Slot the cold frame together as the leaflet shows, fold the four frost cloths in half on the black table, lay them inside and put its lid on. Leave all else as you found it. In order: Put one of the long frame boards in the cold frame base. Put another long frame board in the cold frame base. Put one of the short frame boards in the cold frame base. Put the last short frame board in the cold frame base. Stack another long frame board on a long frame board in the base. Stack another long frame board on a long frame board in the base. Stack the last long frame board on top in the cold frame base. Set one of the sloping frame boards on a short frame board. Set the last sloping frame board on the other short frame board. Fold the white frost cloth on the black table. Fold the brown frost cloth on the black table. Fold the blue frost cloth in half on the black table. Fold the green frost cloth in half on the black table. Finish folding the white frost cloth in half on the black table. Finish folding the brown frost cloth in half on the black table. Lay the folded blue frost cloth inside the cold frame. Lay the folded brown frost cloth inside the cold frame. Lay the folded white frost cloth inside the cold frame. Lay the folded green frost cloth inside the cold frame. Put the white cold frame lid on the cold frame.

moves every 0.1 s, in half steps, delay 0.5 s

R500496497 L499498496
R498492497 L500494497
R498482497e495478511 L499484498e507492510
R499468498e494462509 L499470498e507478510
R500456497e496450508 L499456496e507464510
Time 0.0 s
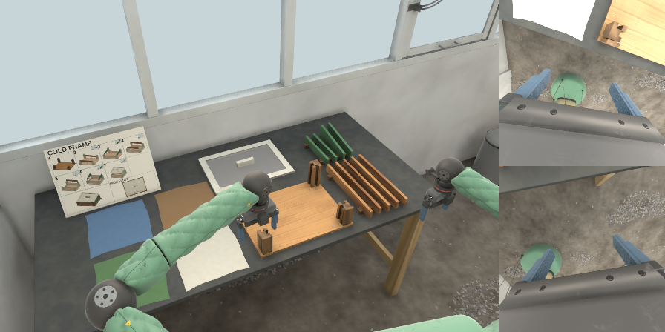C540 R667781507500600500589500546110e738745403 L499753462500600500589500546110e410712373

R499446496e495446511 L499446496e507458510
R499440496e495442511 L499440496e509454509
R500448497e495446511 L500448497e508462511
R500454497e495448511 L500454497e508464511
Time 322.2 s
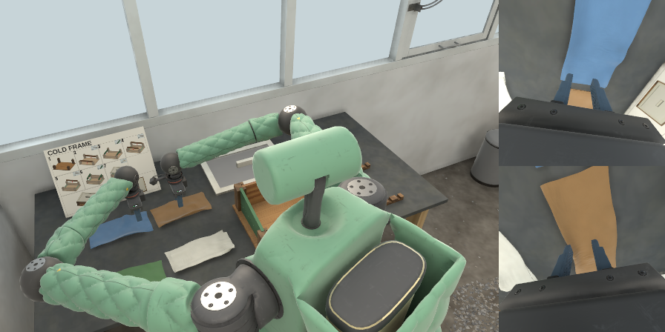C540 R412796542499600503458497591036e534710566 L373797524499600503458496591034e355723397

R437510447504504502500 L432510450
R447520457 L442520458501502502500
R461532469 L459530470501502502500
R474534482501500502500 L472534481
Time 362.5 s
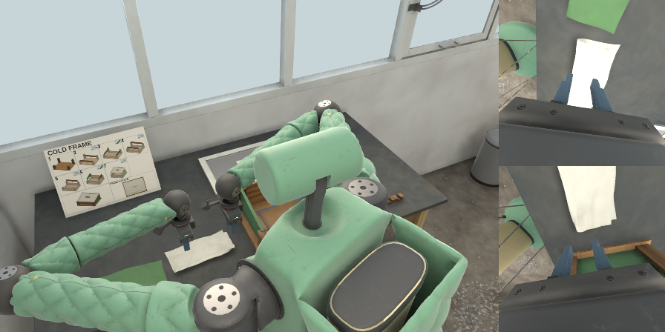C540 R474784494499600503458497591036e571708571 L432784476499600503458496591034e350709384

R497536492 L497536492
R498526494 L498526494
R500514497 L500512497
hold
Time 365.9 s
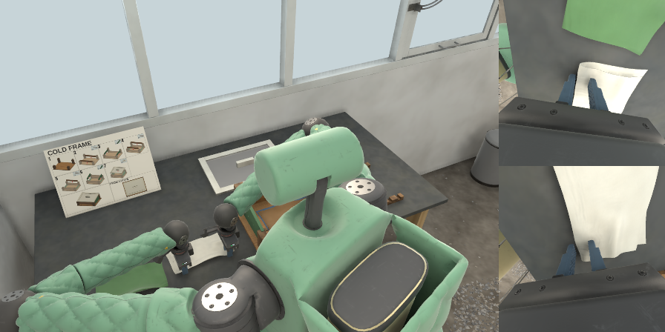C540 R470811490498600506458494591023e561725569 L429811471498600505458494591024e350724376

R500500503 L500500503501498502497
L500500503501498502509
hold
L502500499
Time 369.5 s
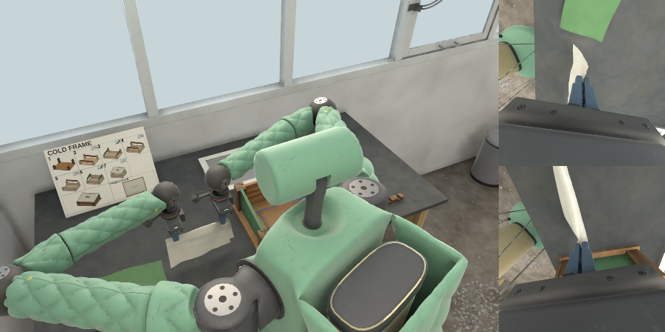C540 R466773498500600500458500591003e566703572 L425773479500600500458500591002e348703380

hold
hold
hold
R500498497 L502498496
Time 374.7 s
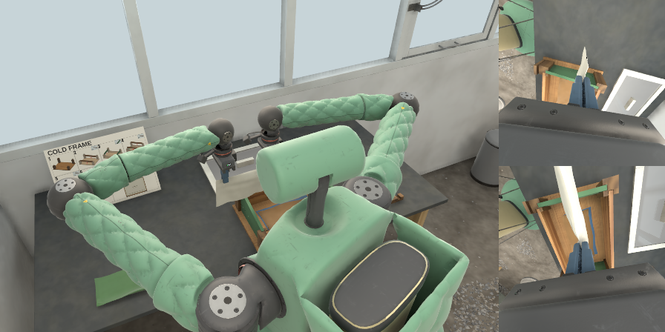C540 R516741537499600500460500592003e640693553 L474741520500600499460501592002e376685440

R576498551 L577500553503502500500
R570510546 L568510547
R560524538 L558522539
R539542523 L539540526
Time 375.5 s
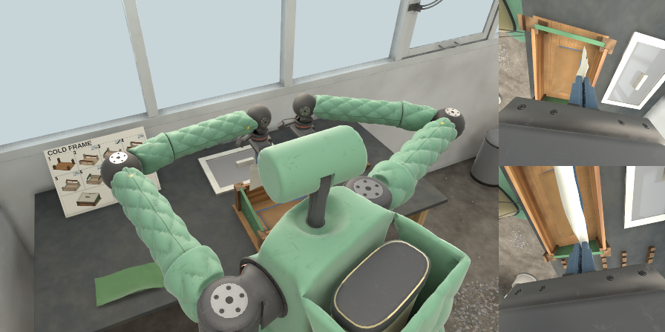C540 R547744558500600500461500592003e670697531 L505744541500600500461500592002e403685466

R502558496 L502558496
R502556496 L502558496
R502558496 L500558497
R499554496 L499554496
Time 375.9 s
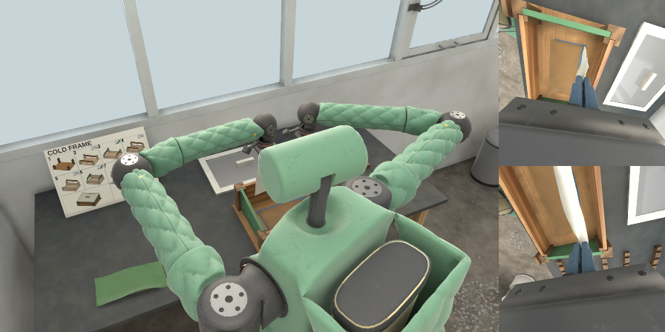C540 R549756560500600500462500592003e671698529 L508756543500600500461500592002e406692468

R500548493 L501550494
R504542485 L504542485
R510534476 L510536476
R513524466 L513526466
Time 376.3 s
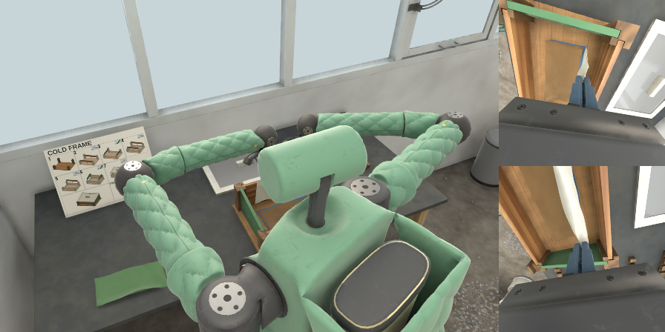C540 R550769560500600500462500593003e671698529 L508769543500600500461500592002e406699468

R516520461503500500500 L516520461503500500500
R516520461504500502500e512508486 L515520459e506512501
R515522459 L515522459e503518500
R513524463 L515524462501500502500
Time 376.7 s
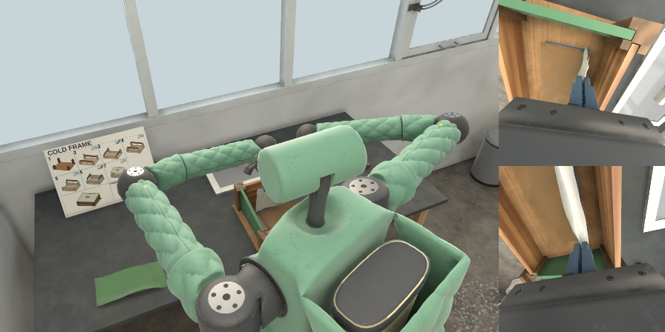C540 R551779558500600500462500593003e671699529 L509779541500600500461500592002e407704468

R513526463503500500500 L516526464503502500500
R514528465e506506488 L514530465503500500500
R514526465503500500500e509508489 L514528465503500500500
R514526468503500500500 L513524466
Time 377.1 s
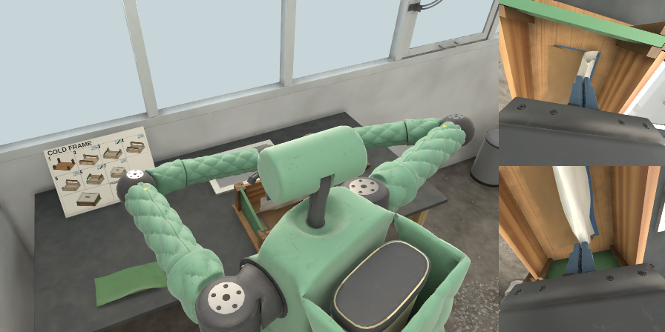C540 R554784550499600502462498592003e674699525 L512784533500600502461498592002e406706468

R513526466 L514526468503500500500
R512526469501500502500 L511526470504500502500
R510524473 L510526473
R510524476503500500500 L511524475
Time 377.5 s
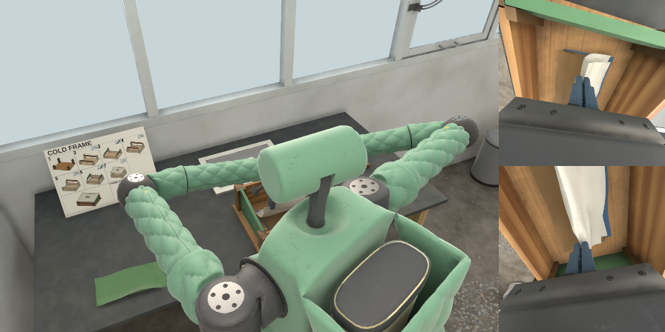C540 R557790543499600504462496592003e677700523 L515790526499600503461496592002e406710467

R508522477503500500500 L508524477
R508520480 L508518480503500500500
R507516483501500502500 L505514484
R503508488 L503508488
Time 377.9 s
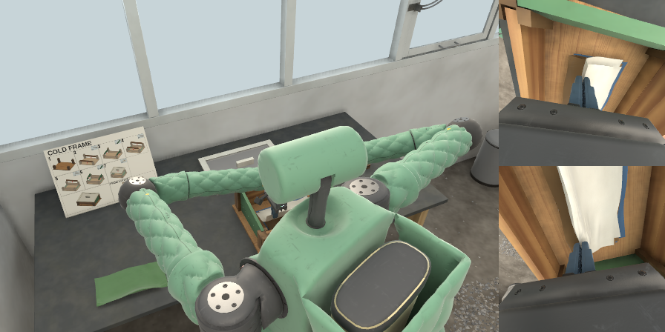C540 R559796537498600505462495592003e678699521 L517796520498600506462494592002e406713467

hold
L500498497
hold
hold
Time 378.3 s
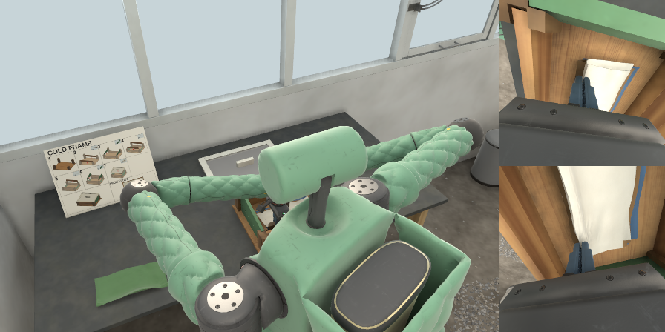C540 R560801534498600506462494592003e678699521 L519800517498600507462493592002e406715467

hold
hold
L498496497
hold
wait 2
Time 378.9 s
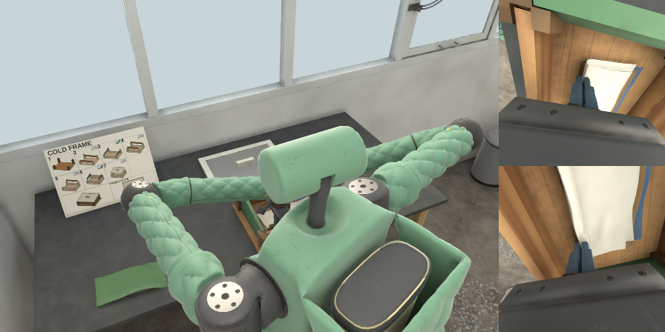C540 R561801533497600506462493592003e678699520 L519801516498600507462493592002e407716467

R500496497500500500511 L500496497500500500512
R500496497500500500517 L500496497500500500518
R499494498
R499492498502500499508 L500494497500500500503
R500482497499500498500 L499482496497500500500
R503472493496500498504 L501470494496500498504
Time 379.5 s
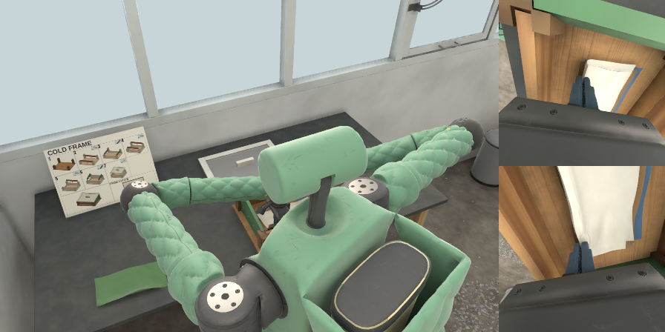C540 R561801533497600506462493592003e679699520 L519801516498600507462493592002e406716467

R503460490493500497500 L503460493496500498500
R501454492493500497503 L503454490493500497503
R501460492493500497500 L501458492493500497500
R503468493 L501468494
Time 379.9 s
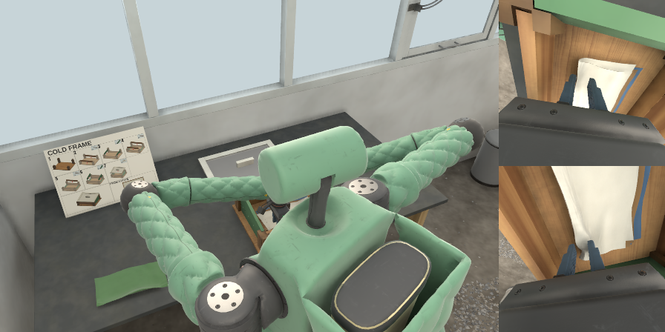C540 R561801533498600506462493592023e679699520 L519801516498600506462494592023e406715467

R501480494 L502482496497500500500
R500492497499500498500 L500492497
R499498498
hold
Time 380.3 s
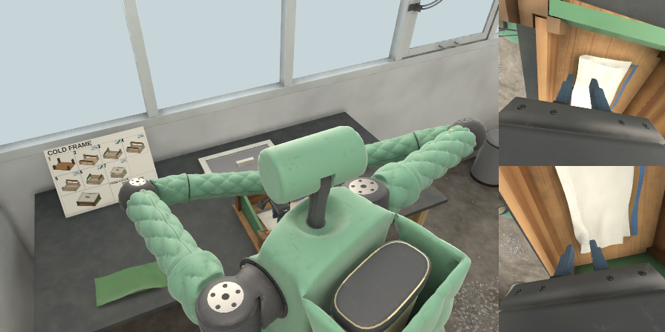C540 R561793532499600502462498593030e680698518 L519793515499600502462498592030e405712467

hold
hold
R495486504 L497486502
R489474513500500500503 L491474511500500500503
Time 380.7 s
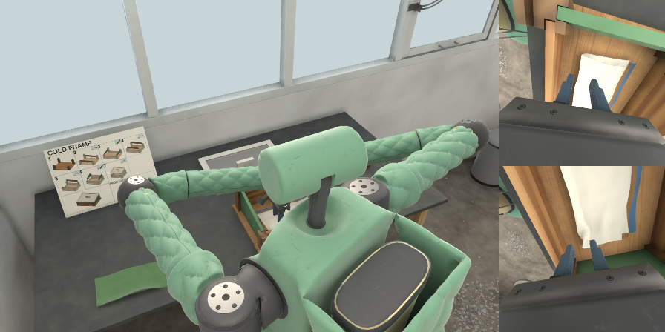C540 R561790532500600500462500592030e681698518 L519790515500600500462500592030e405711467

R483456525 L482458523
R476444532500500500505 L475444533500500500504
R471436536 L471434538
R467434536 L467434536
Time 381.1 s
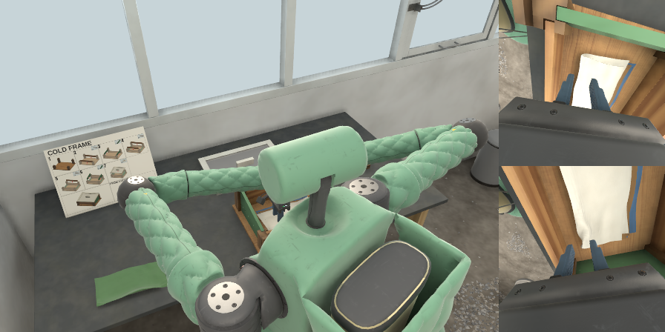C540 R561790532500600500462500592030e680698518 L519790515500600500462500592030e405710467

R448438527 L449438529
R431448513 L432448515
R409466494503500500500 L409466494502500499500
R399484477 L399486477503502500500
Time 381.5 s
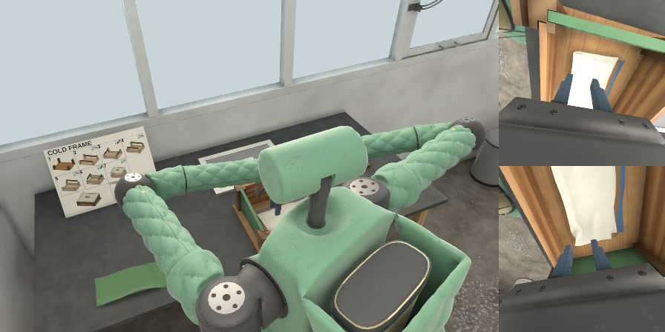C540 R557781538500600500462500592035e678698521 L515781521500600500462500592034e403705466

R394494466e396502588 L395496467e462500468
R395496465501502502500e391498584 L397496466e436494435
R399498462e386498578 L397498463502500499500e433496425
R402500457 L401500458
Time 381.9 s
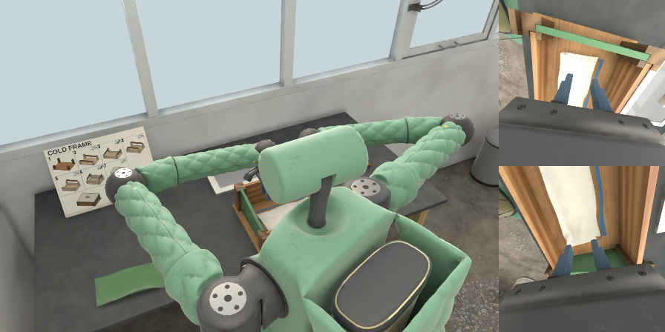C540 R546769543500600500462500593035e667699533 L504769526500600500462500592034e394699459

R403498451501500502500 L403496454501502502500
R405498448 L405498450
R406498442503502500500e374506554 L406498445501502502500
R407498439e366504547 L406498442503500500500
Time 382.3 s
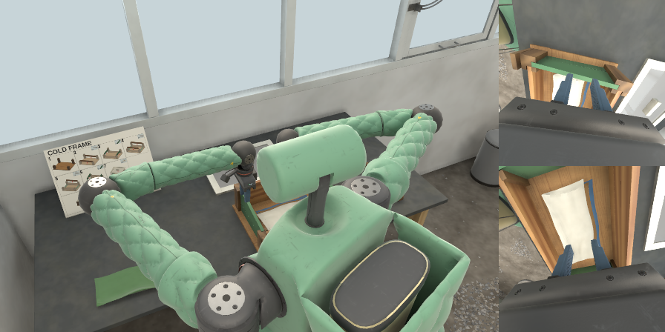C540 R524769538500600501463499593035e645699550 L482769521500600501462499593034e379697444

R410500437e370504539 L411500438
R413500434501500502500 L414500436501502502500
R415500433502502503500 L413500434
R416500432 L413500434501502502500e463500401
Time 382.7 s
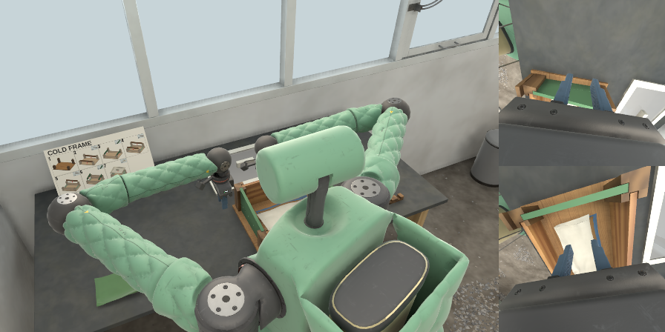C540 R506769529500600502463498593035e627700560 L464769513500600502464498593034e369696431

R416502432 L413502434e465500394
R415504433503500500500 L416504435e472502399
R415512431503502500500 L414512432501500502500e477510393
R416508432e369516489 L416510435e478506395
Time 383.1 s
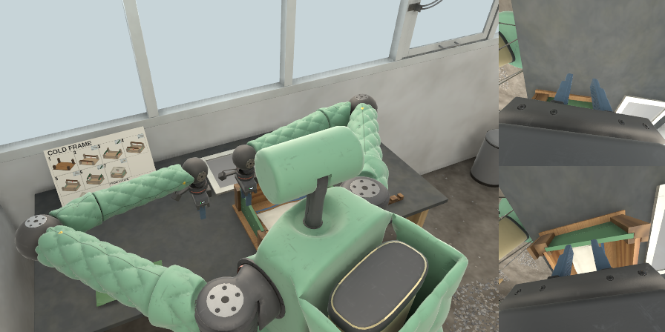C540 R484770515499600503464497593035e593702570 L442769499499600504464496593034e355696405

R422520433e381524485 L422520433501502502500e483518398
R422516433501500502500e382518480 L423516435e489510399
R425528431501502502500e385528474 L424528432e493516401
R428528434e391526468 L427528437502500499500e498516405
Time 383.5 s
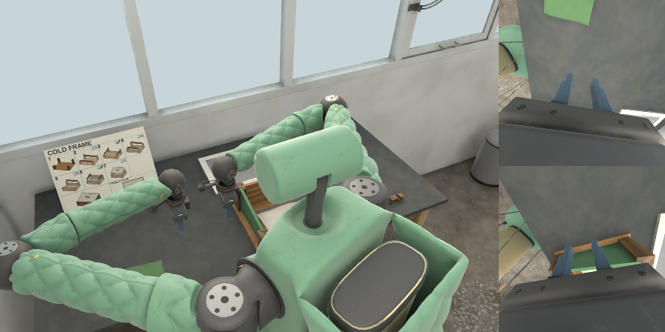C540 R466771502499600505465495594035e565703572 L424771486499600504465496594034e349695382

R428530434501500502500 L426530435503502500500e504518406
R429530433501500502500 L426530435e506514409
R430532434501502502500 L429530436e509514417
R432530436 L430530437e510512419
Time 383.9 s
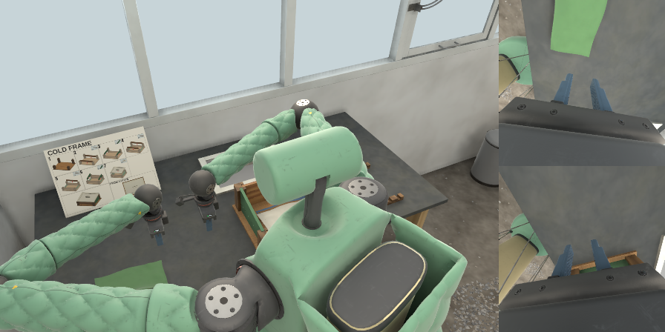C540 R449775488499600506466494594035e540707568 L407775473498600506466494594034e346697360

R432530436502500503500 L430530437501500502500e514510423
R430530434 L429530436
R432532436501502502500 L433532438501502502500
R437538440 L438538441
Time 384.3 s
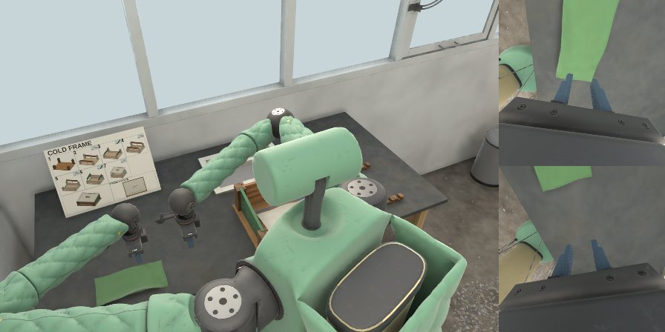C540 R433782474499600507467493594035e518712560 L391782460498600507467493594034e347699339

R453544455 L451544456
R471550469 L469548471
R487548485 L488546484
R495546489e487528482 L495544489
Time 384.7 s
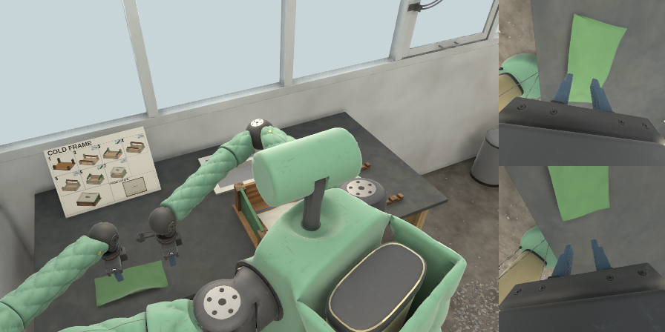C540 R419789461498600508467492594035e500718549 L375789447498600508467492594034e351701321

R498536494501500502500 L497536492
R498526494 L499526496
R500514497 L502514496
R502502499 L502502499
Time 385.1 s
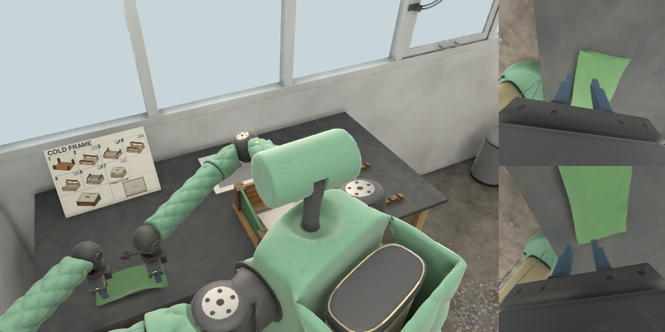C540 R409799453498600508468492594035e492725542 L366799438498600508468492594034e353705315

hold
hold
hold
hold
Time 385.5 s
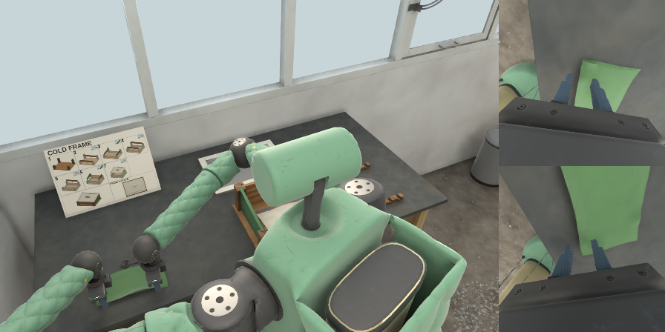C540 R408806451498600509468491594035e491728540 L365806437498600508468492594034e353706315

R503498500 L503496500
R504498502 L504496502
hold
R503496500
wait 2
R503504500 L504504499
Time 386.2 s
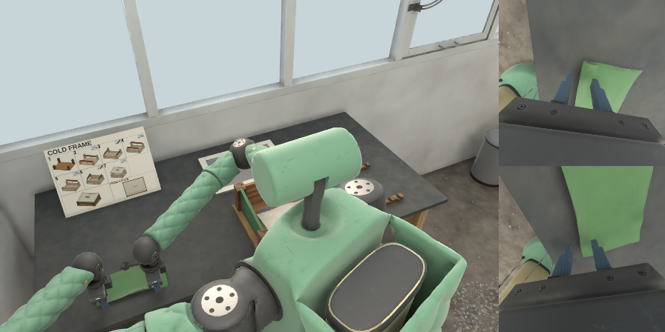C540 R408806451498600509468491594035e491728540 L365806437498600508468492594034e353706316

R503512500 L504512499
R503518500 L503516500
R502516499 L503516500
R502512499 L503512500
R504508499 L503508500e495500511
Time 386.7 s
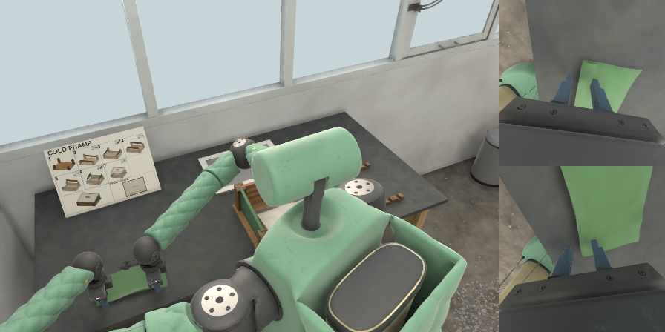C540 R408806452498600509468491594035e491728540 L365806437498600508468492594034e353707316

R504502499
hold
hold
R502502503500500500496 L501502502501500502496
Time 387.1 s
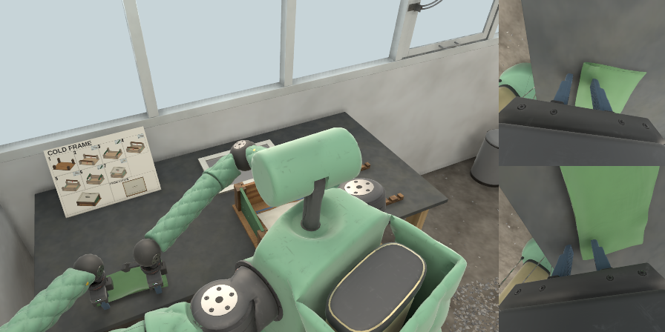C540 R408810452498600509468491594035e491731540 L365810437498600508468492594034e352708317

R502502506500500500490 L501502504503500500489
R500502507 L500502507
R500502510502500499491 L500502510500500500493
R498502511 L498502511
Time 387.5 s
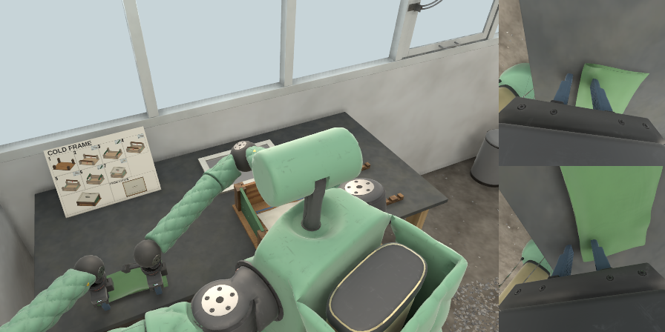C540 R408811452497600508468491594034e491731540 L365811437498600508468492594034e352707317

R500500510501500502494 L498500511503500500494
R498500511 L500500510
R500500510501500502493 L500500507501500502494
R500500510500500500493 L499500508500500500487
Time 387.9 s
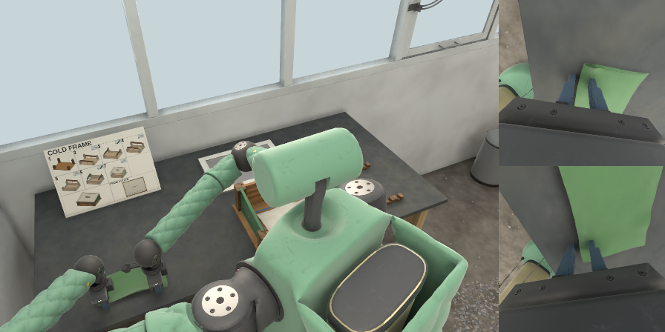C540 R408811452498600508468492594019e492731540 L365811438498600508468492594019e352708318

R500500510 L499500508
hold
hold
hold
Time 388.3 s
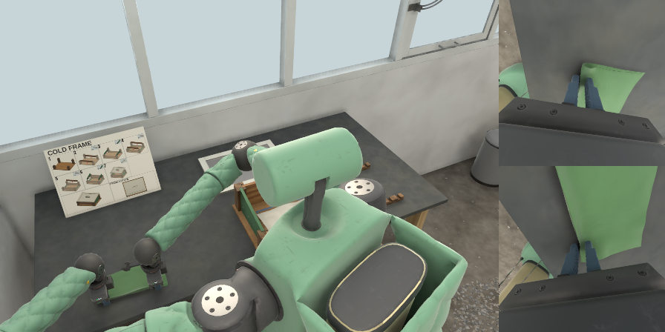C540 R407811454497600508468491594006e493731541 L364811440497600508468491594005e351708320

hold
hold
R502496503 L501496502
R502494506 L502494503
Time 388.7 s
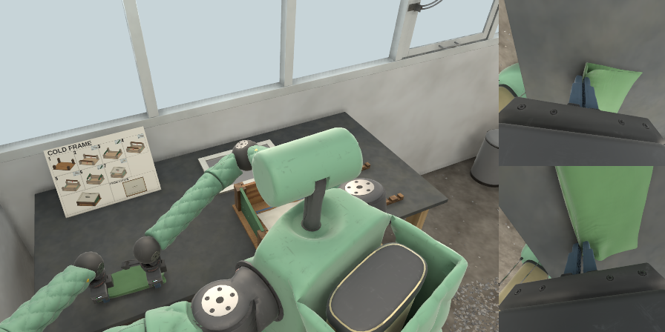C540 R407811455498600508468492594006e493731541 L364811441498600508468492594002e351708321

R501488504 L502488503
R502480503 L502480503
R503472500497500500500 L501472502497500500500
R501464502e498484504 L501464502494500499500
R502458503496500498500e498482504 L501458504
R502454506496500498500e502484506 L500454507494500499500
R499448508496500498500e503480508 L499446508
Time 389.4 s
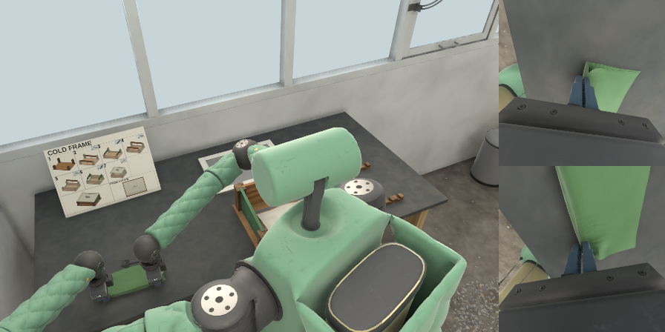C540 R407809456498600508468492594005e493730542 L364809442498600508468491594002e351707321

R498442511496500498500e504478509 L498440511496500498500
R498438511496500498500e503478508 L498436511496500498500
R498438511494500499500e503476508 L498438511494500499500
R500434510 L500434510494500499500e494478519
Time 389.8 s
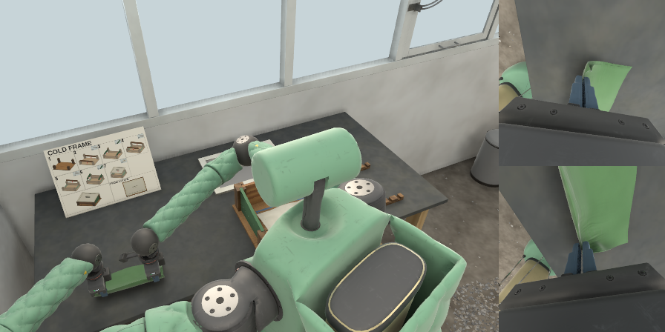C540 R406801457499600505468495595005e494726544 L364802443499600505468495594002e351705321

R500432507496500498500 L500432507e495476514
R501430504 L501430504
R501434502 L501434502
R502446499 L502446499
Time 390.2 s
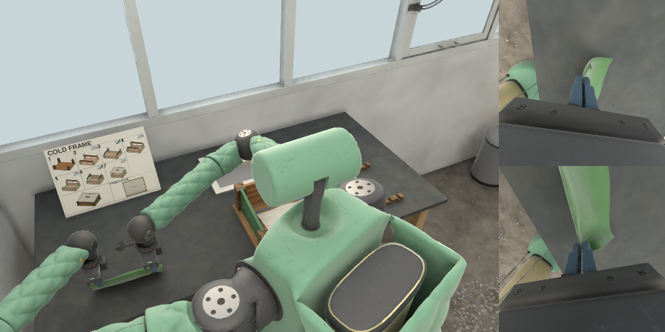C540 R405790459500600502468498595005e495720546 L363790445500600502468498595002e350701322

R504464499 L502464499
R503480500 L503480500
R503492500
hold
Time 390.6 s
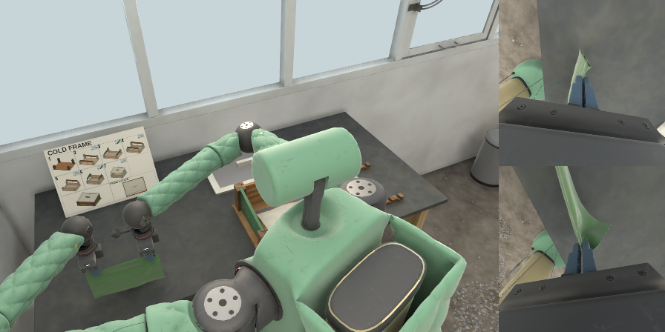C540 R405776460500600500468500595005e496713547 L362776446500600501468499595002e350696322

hold
hold
hold
hold
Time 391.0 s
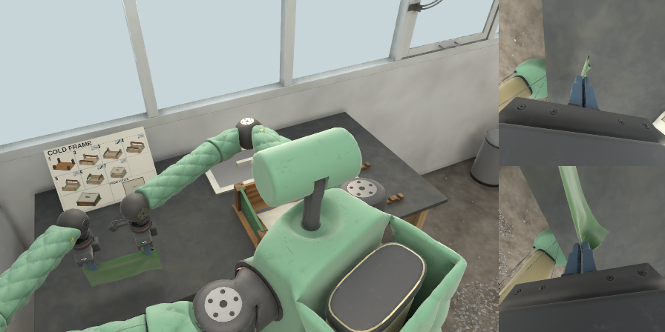C540 R405771460500600500468500595005e496710548 L362771446500600501468499595002e351695322

R504498499
hold
hold
hold
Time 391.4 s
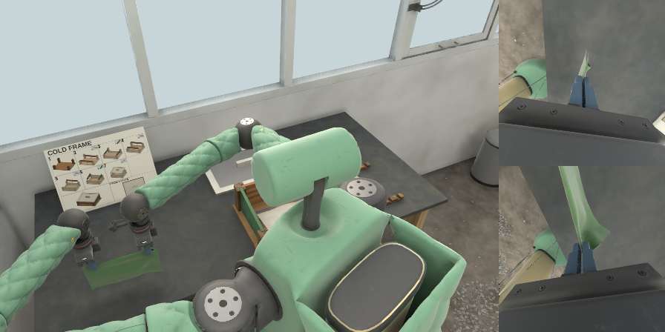C540 R405771460501600500468500595005e496710548 L362772446500600501468499595002e351695322

hold
hold
hold
hold
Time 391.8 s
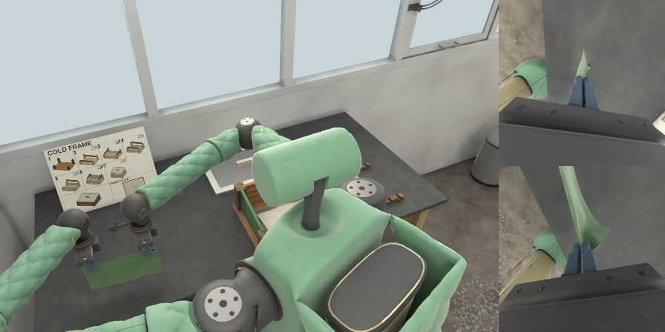C540 R405772460500600500468500595005e496710548 L362772446500600501468500595002e351695322

hold
hold
hold
hold
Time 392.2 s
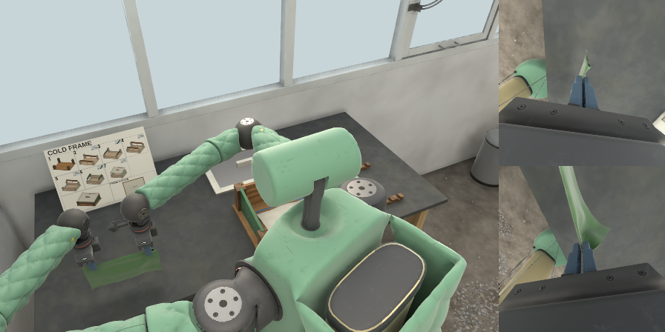C540 R405772460500600500468500595005e496710548 L362772446500600501468499595002e351695322

hold
hold
hold
hold
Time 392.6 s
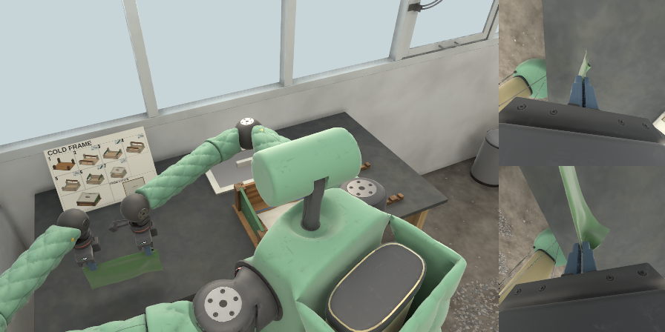C540 R405772460500600500468500595005e496710548 L362772446500600501468499595002e351695322

hold
hold
hold
R512490506 L512490506
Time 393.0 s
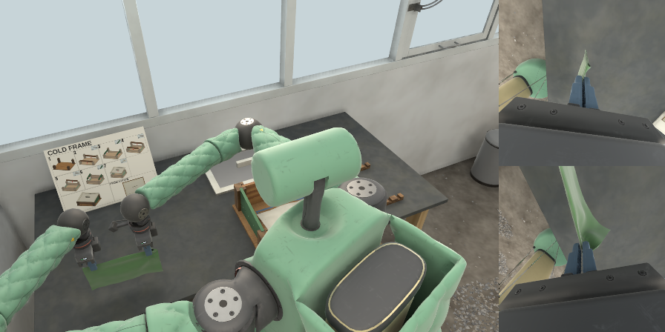C540 R405772460500600500468500595005e496710548 L362772446500600501468499595002e351695322

R523484515 L523484515
R539476531 L538474529
R552468541500498500500 L551468540e488488555
R562462549e559480537 L561462547e488482568
R566458551 L568458550498498501500
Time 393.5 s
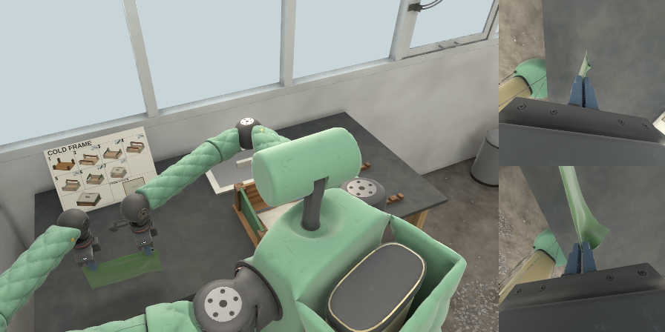C540 R405772460501600500468500595005e497710548 L362772446500600501468500595002e350695322

R566456551 L568456550
R569460551500498500500 L568460550
R569458554 L569456551502498499500
R567458552 L569458551e496480580
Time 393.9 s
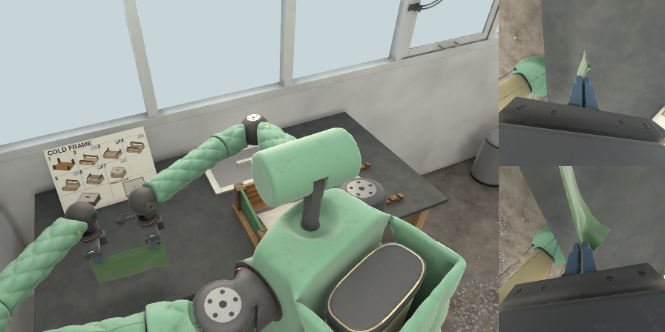C540 R414767467500600500467500594005e507707555 L371767453500600501468499595002e349692331

R567458552500498497500e577476528 L569458551e498476583
R570458553 L570456553
R570458556 L572456552500498500500
R571460554500498500500 L572462552
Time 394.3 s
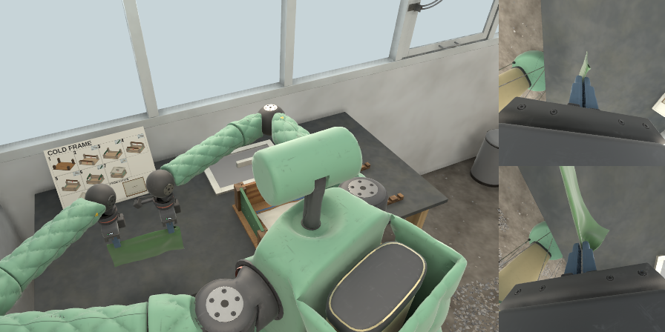C540 R427758478500600500466500594005e523703563 L384758463500600500467500594002e347689345

R570464553 L574466550e510484592
R575470552 L575468552e512480592
R576476551 L576474551500498500500e515484593
R576478551 L578480550e517488592
